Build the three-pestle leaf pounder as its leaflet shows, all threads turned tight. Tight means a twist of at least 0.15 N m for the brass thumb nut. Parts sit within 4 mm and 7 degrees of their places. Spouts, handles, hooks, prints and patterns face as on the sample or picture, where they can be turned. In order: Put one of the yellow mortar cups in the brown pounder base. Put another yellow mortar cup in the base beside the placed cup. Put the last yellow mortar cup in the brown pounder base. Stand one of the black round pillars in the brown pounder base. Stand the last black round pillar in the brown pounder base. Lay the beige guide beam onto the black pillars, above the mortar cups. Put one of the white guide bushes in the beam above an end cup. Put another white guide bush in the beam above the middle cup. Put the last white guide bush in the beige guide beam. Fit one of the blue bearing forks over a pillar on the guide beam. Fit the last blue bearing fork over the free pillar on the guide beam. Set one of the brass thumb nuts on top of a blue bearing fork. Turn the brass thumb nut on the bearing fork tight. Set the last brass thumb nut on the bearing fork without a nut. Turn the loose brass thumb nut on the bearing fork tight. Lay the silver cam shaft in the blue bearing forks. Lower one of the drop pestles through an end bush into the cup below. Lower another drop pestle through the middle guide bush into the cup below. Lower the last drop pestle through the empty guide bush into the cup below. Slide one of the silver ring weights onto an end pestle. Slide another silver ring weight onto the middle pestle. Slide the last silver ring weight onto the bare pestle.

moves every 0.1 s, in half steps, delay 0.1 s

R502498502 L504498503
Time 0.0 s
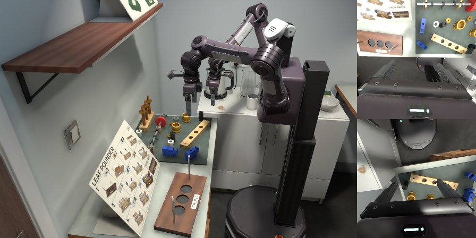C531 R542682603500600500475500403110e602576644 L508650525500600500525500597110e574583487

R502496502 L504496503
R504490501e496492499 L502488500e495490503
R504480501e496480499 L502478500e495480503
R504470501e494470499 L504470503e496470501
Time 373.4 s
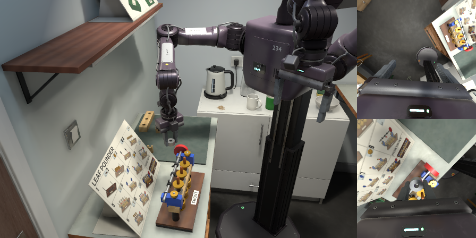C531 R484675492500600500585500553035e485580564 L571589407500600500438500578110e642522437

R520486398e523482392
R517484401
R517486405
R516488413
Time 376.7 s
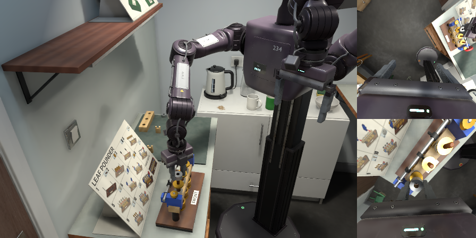C531 R491683451499600500585501553035e500586520 L571590407500600500438500578110e642522437

R500528502
R502522502
R501514504
R501508506
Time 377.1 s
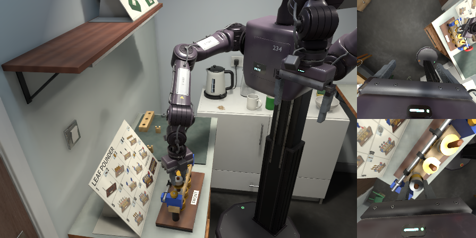C531 R491690451499600500585500553035e502590519 L571590407500600500438500578110e642522437

R501504506
hold
hold
hold
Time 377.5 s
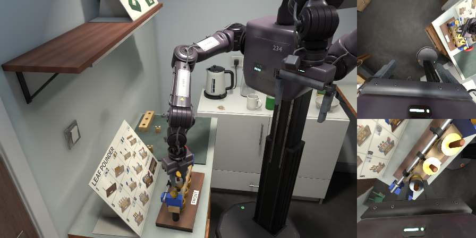C531 R491691451499600500585501553035e502590519 L571589407500600500438500578110e642522437

R499500504500500500512
hold
R501500504
hold
hold
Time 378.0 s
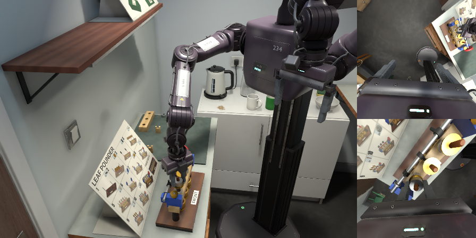C531 R491691451500600500585500553035e502590519 L571590407500600500438500578110e642522437

hold
hold
hold
hold
R501486504500500500509e503490490
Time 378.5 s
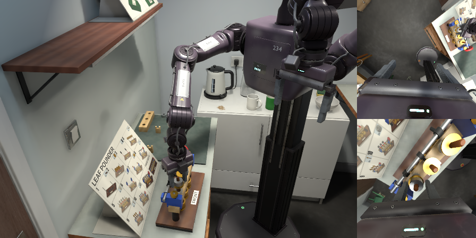C531 R491691451499600500585501553047e502591518 L571590407500600500438500578110e642522437

R501472506
R501450510
R501436524
R498446560500502500500
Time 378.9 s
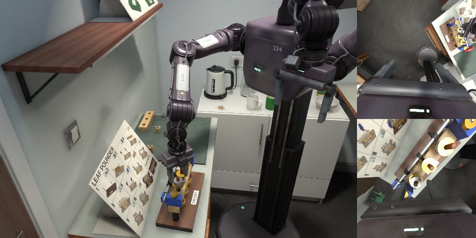C531 R491683452499600500585501553056e500586520 L571590407500600500438500578110e642522437

R497468596
R497484613500504498500e453478596
R498492615500506498500
R498496615500506500500
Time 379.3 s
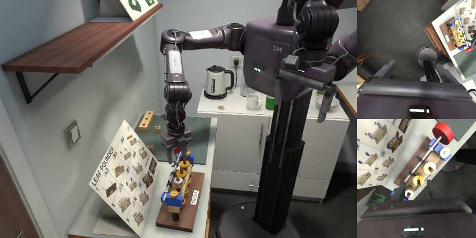C531 R490677472499600500586501550056e490579538 L571589407500600500438500578110e642523437

R499500613500504500500
R499502611502504498500
R499506611502504498500
R499508613500506500500e503500599
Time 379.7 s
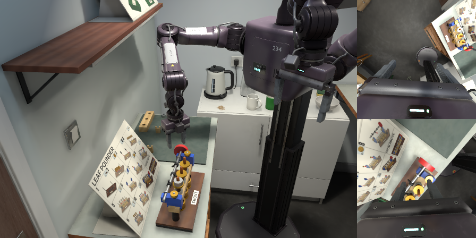C531 R490677497500600500588500547056e485578562 L571589407500600500438500578110e642523437

R497510613500506500500
R497516611500504500500
R499522609500504500500
R500526607500506500500
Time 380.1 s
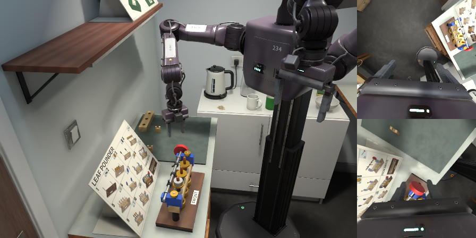C531 R489680521500600499590501544056e487579586 L571589408500600500438500578110e642523437

R500530607
R500532605502504498500
R500532605502506498500
R498532607500506500500
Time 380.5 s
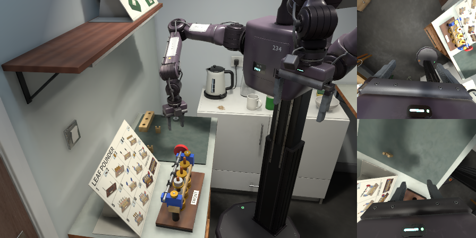C531 R488687544500600500592500540056e497584607 L571589408500600500438500578110e642523437

R498532607500504502500
R500532605500504502500
R500534605500504500500
R500534605502506500500
